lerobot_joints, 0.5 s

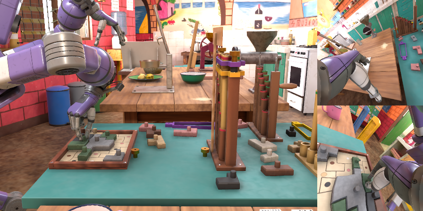R joints -24 128 56 117 122 -104 -146, 369 -257 807, -4 0 -100, -91 -41 3, 2, tips 15 34 124, 16 59 126, 7 45 63, -10 43 56. L joints 142 16 -52 82 61 -115 52, 580 49 1094, 0 0 -100, -100 0 0, 96, tips 15 12 123, 21 -106 124, 4 -106 125, -13 -107 122. Torso joints 231. Base. Camera 137 -1226 1128, 45 86 -22, 88 -47 -1
{"right_j1.pos": -24.4, "right_j2.pos": 128.3, "right_j3.pos": 56.0, "right_j4.pos": 117.1, "right_j5.pos": 122.4, "right_j6.pos": -104.2, "right_j7.pos": -146.3, "right_grip.pos": 3, "right_thumb_x.pos": 14.9, "right_thumb_y.pos": 34.4, "right_thumb_z.pos": 124.4, "right_index_x.pos": 15.7, "right_index_y.pos": 58.5, "right_index_z.pos": 125.6, "right_middle_x.pos": 6.8, "right_middle_y.pos": 45.3, "right_middle_z.pos": 63.1, "right_ring_x.pos": -10.2, "right_ring_y.pos": 42.8, "right_ring_z.pos": 55.7, "left_j1.pos": 142.2, "left_j2.pos": 16.4, "left_j3.pos": -52.1, "left_j4.pos": 82.3, "left_j5.pos": 61.4, "left_j6.pos": -115.1, "left_j7.pos": 52.0, "left_grip.pos": 100, "left_thumb_x.pos": 15.1, "left_thumb_y.pos": 12.0, "left_thumb_z.pos": 123.1, "left_index_x.pos": 21.1, "left_index_y.pos": -105.7, "left_index_z.pos": 124.2, "left_middle_x.pos": 4.0, "left_middle_y.pos": -106.2, "left_middle_z.pos": 125.3, "left_ring_x.pos": -12.5, "left_ring_y.pos": -106.9, "left_ring_z.pos": 121.5, "t1.pos": 230.7, "forward.pos": 0.0, "left.pos": 0.0, "turn_left.pos": 0.0}

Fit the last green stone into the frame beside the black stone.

{"right_j1.pos": -25.0, "right_j2.pos": 128.3, "right_j3.pos": 55.7, "right_j4.pos": 117.0, "right_j5.pos": 121.9, "right_j6.pos": -103.6, "right_j7.pos": -146.4, "right_grip.pos": 8, "right_thumb_x.pos": 15.6, "right_thumb_y.pos": 30.1, "right_thumb_z.pos": 124.6, "right_index_x.pos": 15.2, "right_index_y.pos": 62.7, "right_index_z.pos": 125.8, "right_middle_x.pos": 6.8, "right_middle_y.pos": 45.4, "right_middle_z.pos": 63.0, "right_ring_x.pos": -10.2, "right_ring_y.pos": 42.0, "right_ring_z.pos": 56.1, "left_j1.pos": 142.2, "left_j2.pos": 16.4, "left_j3.pos": -52.1, "left_j4.pos": 82.3, "left_j5.pos": 61.4, "left_j6.pos": -115.1, "left_j7.pos": 52.0, "left_grip.pos": 100, "left_thumb_x.pos": 15.1, "left_thumb_y.pos": 12.0, "left_thumb_z.pos": 123.1, "left_index_x.pos": 21.1, "left_index_y.pos": -105.7, "left_index_z.pos": 124.2, "left_middle_x.pos": 4.0, "left_middle_y.pos": -106.2, "left_middle_z.pos": 125.3, "left_ring_x.pos": -12.5, "left_ring_y.pos": -106.9, "left_ring_z.pos": 121.5, "t1.pos": 230.7, "forward.pos": 0.1, "left.pos": 0.0, "turn_left.pos": 0.0}
